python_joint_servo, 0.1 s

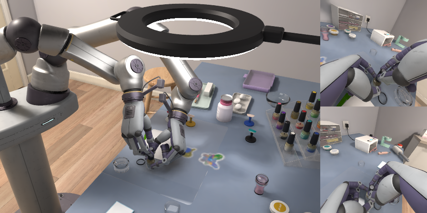R joints -51 74 71 -60 66 157, 560 191 72, 31 21 -93, 45 -89 -5, 9, tips 16 39 136, 24 66 138, 5 62 137, -11 29 84. L joints 17 54 76 49 49 -46, 565 199 21, -29 -73 -62, -96 24 16, 1, tips 18 -32 136, 24 -69 137, 6 -31 78, -11 -28 70. Camera 1043 -270 641, -59 61 -53, 72 69 0
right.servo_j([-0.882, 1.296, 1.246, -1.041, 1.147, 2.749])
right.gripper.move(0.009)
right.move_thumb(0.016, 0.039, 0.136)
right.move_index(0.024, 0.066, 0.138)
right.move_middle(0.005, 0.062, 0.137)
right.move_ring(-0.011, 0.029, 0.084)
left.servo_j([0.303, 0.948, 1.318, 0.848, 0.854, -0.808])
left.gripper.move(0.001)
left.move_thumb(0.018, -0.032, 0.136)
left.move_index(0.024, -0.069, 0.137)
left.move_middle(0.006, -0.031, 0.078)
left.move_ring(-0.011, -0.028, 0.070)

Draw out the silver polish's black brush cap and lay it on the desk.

right.servo_j([-0.828, 1.178, 1.505, -1.271, 0.914, 2.741])
right.gripper.move(0.000)
right.move_thumb(0.019, 0.057, 0.129)
right.move_index(0.023, 0.053, 0.134)
right.move_middle(0.005, 0.054, 0.133)
right.move_ring(-0.011, 0.028, 0.079)
left.servo_j([0.292, 0.985, 1.233, 0.779, 0.944, -0.780])
left.gripper.move(0.000)
left.move_thumb(0.022, -0.047, 0.132)
left.move_index(0.022, -0.055, 0.132)
left.move_middle(0.005, -0.031, 0.079)
